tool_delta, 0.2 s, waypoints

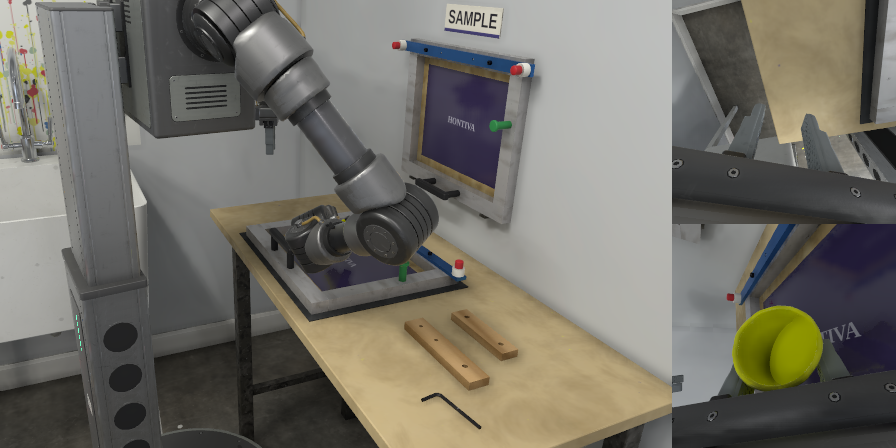R 32 546 1271, 29 45 84, 34 78 -53, 50. L -167 431 1611, 0 100 0, 2 0 -100, 40. Base. Camera 602, 1 37 93, 100 -3 0

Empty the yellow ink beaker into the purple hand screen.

R502498499502501514496 L500500500
